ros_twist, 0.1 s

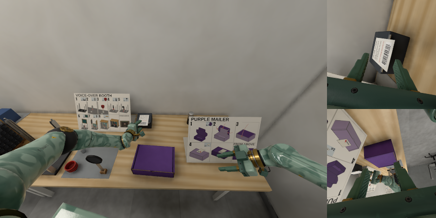R 395 -191 204, 3 75 -67, -100 0 -4, 50. L 604 300 107, 93 -6 -35, -36 -8 -93, 51. Base. Camera 109 18 732, 74 16 -66, 22 -98 0

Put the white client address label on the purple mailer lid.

right_twist: {linear: {x: 0.000, y: 0.000, z: 0.000}, angular: {x: 0.00, y: 0.00, z: 0.00}}
right_gripper: {position: 0.050}
left_twist: {linear: {x: 0.064, y: -0.003, z: -0.037}, angular: {x: 0.00, y: 0.00, z: 0.00}}
left_gripper: {position: 0.051}
cmd_vel: {linear: {x: 0.000, y: 0.000}, angular: {z: 0.00}}
